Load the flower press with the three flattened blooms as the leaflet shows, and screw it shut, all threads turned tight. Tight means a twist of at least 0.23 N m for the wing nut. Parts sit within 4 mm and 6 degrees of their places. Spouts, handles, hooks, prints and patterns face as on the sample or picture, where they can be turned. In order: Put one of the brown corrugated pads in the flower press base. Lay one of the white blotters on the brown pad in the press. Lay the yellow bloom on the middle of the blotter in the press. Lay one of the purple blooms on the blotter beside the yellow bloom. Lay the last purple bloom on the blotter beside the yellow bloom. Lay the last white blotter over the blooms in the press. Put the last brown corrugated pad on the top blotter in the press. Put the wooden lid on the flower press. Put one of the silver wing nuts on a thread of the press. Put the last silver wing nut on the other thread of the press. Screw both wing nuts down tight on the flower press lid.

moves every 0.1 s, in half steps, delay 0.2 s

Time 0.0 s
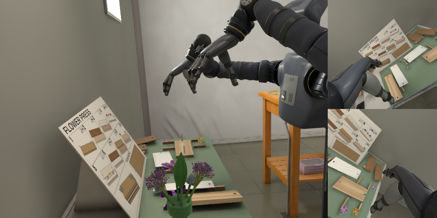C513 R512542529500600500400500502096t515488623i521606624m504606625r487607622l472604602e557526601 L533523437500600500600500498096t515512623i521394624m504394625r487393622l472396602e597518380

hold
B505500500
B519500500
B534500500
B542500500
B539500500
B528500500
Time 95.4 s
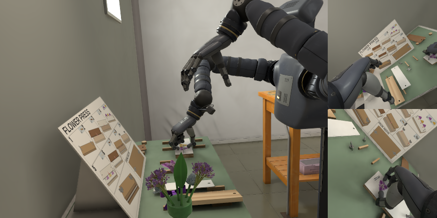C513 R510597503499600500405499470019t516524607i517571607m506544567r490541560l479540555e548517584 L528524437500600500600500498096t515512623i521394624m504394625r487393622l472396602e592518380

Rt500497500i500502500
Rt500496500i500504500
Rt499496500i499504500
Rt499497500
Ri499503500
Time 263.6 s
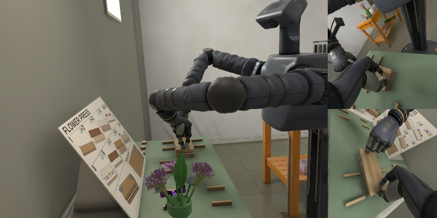C513 R510588533500600500432500427003t513533624i516558625m506545562r490543556l478541551e556511620 L511588494500600500435500424002t517465624i516440625m507455563r490457556l478458551e537528414

R499502503500552500500 L499500498500556500500e479500548
R498500501501552502500t507511497i501492498 L500500500498554501500
R498500501501532502500 L500500500498534501500
hold
R500500500500502500500
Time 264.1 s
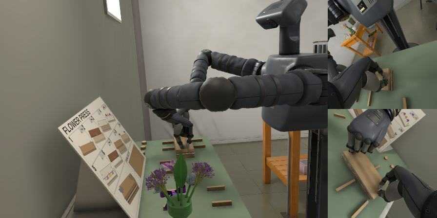C513 R510588533500600500409500458003t513533624i516558625m506545562r490543556l478541551e553513617 L511588494499600500410500456003t517465624i516440625m507455563r490457556l478458551e533529423

hold
R500500500500506500500 L502500499499504498500
R500500500500526500500 L502500499500524500500
R500502500502546499500 L502500499500546500500
R500502500502556499500e469496461 L502500499500556500500e485496546
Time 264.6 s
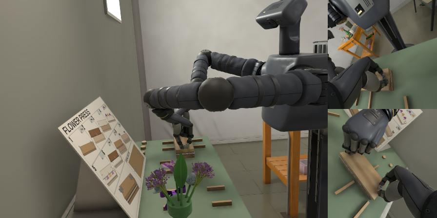C513 R510588533500600499407500463003t513533624i517558625m506545562r490543556l478541551e552513617 L511588494500600500408500461003t517465624i516440625m507455563r490457556l478458551e532529425

R500500500500554500500t507513497i501491497 L500500500500554500500
R500500500500534500500 L499500498498534501500
hold
L502500499
hold
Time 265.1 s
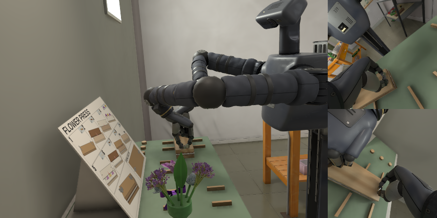C513 R510588533500600499400500502003t513533624i517558625m506545562r490543556l478541551e546513609 L511588494500600500400500500003t517465624i516440625m507455563r490457556l478458551e529529435

R500500500500502500500 L502500499500502500500
R500502500500510500500 L502500499500510500500
R500502500500520500500 L500500500499520498500
R500500500502524499500e487492473 L500500500499524498500t497489496i502511497
R500500500502522499500 L502500499500522500500
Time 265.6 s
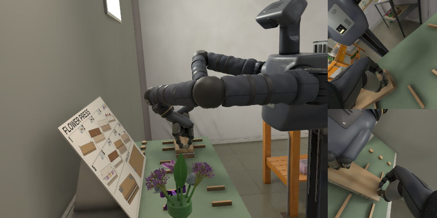C513 R510588533500600499400500507003t514533624i517558625m506545562r490543556l478541551e545513608 L511588494500600500400500506003t517466624i516440625m507455563r490457556l478458551e529529435

R500500500501514502500 L502500499500514500500
hold
hold
R498502501500466500500t506510497i500493498 L500500500501466502500t497491497i502508497e505496475
R498502501500432500500t502503499i500498499 L499500498501430502500t499497499i501503499
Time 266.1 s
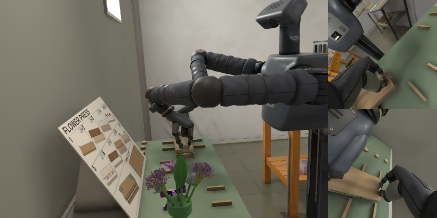C513 R510588533500600500402500520003t512533624i517557625m506545562r490543556l478541551e543512604 L511588494500600500402500519003t518466624i516441625m507455563r490457556l478458551e529529439

R500502500500418500500t499499500i500501500 L502500499500418500500t501501500i500499500
R500500500500420500500t497498500i500502500e541502554 L500500500500422500500t503502500i499498500e521498438
R500494500500442500500t497497500i500503500 L498494501500444500500t503503500i499496500
R502486499498468501500t499496500i500504500 L500484500502470499500i499496500
R500476500 L500474500502488499500m500500501r500500501l500500501
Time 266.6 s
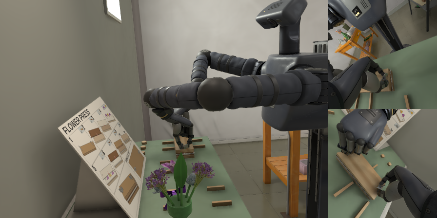C513 R510588533500600501408500461006t513531624i516560625m506545562r490543556l478541551e551513616 L511588494500600499409499459006t517468624i516439625m507455563r490457556l478458551e532529426

R500470500499492498500t501501500i500501500m500500502r500500503l501498502 L500470500501492502500t498499500i500501500m499502511r500503510l501503509
R500478500499472498500i499500500m500498507r500498506l500498505e515480504 L500480500501472502500t498494499i501505499m500502510r500502509l501503508
R502492499500448500500t502503500m500499509r500499504l500499504e518480509 L502494499500448500500t498499500i500501500m500501509r500502508l501502507
R502500499500438500500m500501506r500498505l500499503 L501500497500438500500t499497499i500503499r500500502l500500502e524488450
R498498501500436500500m500500503r500498503 L499500498500438500500t499503501i499498501r500500501l500500501
